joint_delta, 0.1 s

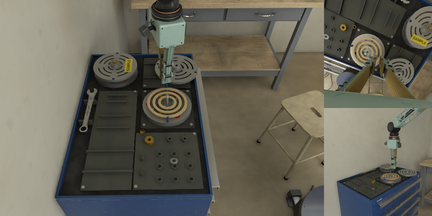R joints 16 50 64 0 65 -32, 968 -274 112, 1 0 -100, 27 -96 0, 14. Torso joints 163. Camera 991 469 763, -1 -67 -74, -100 1 0

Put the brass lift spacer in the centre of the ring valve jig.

R470499493500511529525
